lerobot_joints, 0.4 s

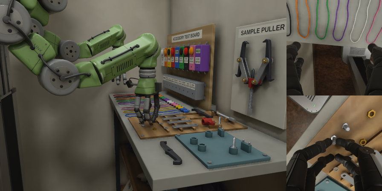R joints -15 -26 53 85 120 147 95, 400 -111 32, 0 0 -100, 76 65 0, 6, tips 19 -11 147, 18 11 147, -18 8 146, -18 -8 146. L joints 27 -36 89 62 64 -152 127, 393 355 119, 0 0 -100, 0 -100 0, 126, tips 18 74 147, 18 -74 147, -18 -74 147, -18 74 147. Torso joints 769. Base. Camera 153 -828 259, 30 94 -18, 95 -31 -1
{"right_j1.pos": -15.2, "right_j2.pos": -25.8, "right_j3.pos": 52.7, "right_j4.pos": 85.2, "right_j5.pos": 120.5, "right_j6.pos": 147.2, "right_j7.pos": 95.1, "right_grip.pos": 5, "right_thumb_x.pos": 18.5, "right_thumb_y.pos": -11.1, "right_thumb_z.pos": 146.6, "right_index_x.pos": 18.4, "right_index_y.pos": 11.2, "right_index_z.pos": 147.2, "right_middle_x.pos": -18.4, "right_middle_y.pos": 8.0, "right_middle_z.pos": 146.5, "right_ring_x.pos": -18.4, "right_ring_y.pos": -8.0, "right_ring_z.pos": 146.5, "left_j1.pos": 26.7, "left_j2.pos": -36.0, "left_j3.pos": 88.6, "left_j4.pos": 61.8, "left_j5.pos": 63.6, "left_j6.pos": -152.2, "left_j7.pos": 126.9, "left_grip.pos": 100, "left_thumb_x.pos": 18.4, "left_thumb_y.pos": 74.0, "left_thumb_z.pos": 146.6, "left_index_x.pos": 18.4, "left_index_y.pos": -74.1, "left_index_z.pos": 146.5, "left_middle_x.pos": -18.4, "left_middle_y.pos": -74.1, "left_middle_z.pos": 146.5, "left_ring_x.pos": -18.4, "left_ring_y.pos": 74.1, "left_ring_z.pos": 146.5, "t1.pos": 769.1, "forward.pos": 0.0, "left.pos": 0.0, "turn_left.pos": 0.0}

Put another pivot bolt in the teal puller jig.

{"right_j1.pos": -14.8, "right_j2.pos": -25.9, "right_j3.pos": 53.4, "right_j4.pos": 84.8, "right_j5.pos": 120.2, "right_j6.pos": 147.4, "right_j7.pos": 94.0, "right_grip.pos": 0, "right_thumb_x.pos": 18.3, "right_thumb_y.pos": -3.3, "right_thumb_z.pos": 143.3, "right_index_x.pos": 18.4, "right_index_y.pos": -0.7, "right_index_z.pos": 141.7, "right_middle_x.pos": -18.4, "right_middle_y.pos": -1.3, "right_middle_z.pos": 142.0, "right_ring_x.pos": -18.4, "right_ring_y.pos": 1.3, "right_ring_z.pos": 142.0, "left_j1.pos": 26.8, "left_j2.pos": -36.0, "left_j3.pos": 88.6, "left_j4.pos": 61.8, "left_j5.pos": 63.6, "left_j6.pos": -152.2, "left_j7.pos": 126.9, "left_grip.pos": 100, "left_thumb_x.pos": 18.4, "left_thumb_y.pos": 74.0, "left_thumb_z.pos": 146.6, "left_index_x.pos": 18.4, "left_index_y.pos": -74.1, "left_index_z.pos": 146.5, "left_middle_x.pos": -18.4, "left_middle_y.pos": -74.1, "left_middle_z.pos": 146.5, "left_ring_x.pos": -18.4, "left_ring_y.pos": 74.1, "left_ring_z.pos": 146.5, "t1.pos": 769.1, "forward.pos": 0.0, "left.pos": 0.0, "turn_left.pos": 0.0}
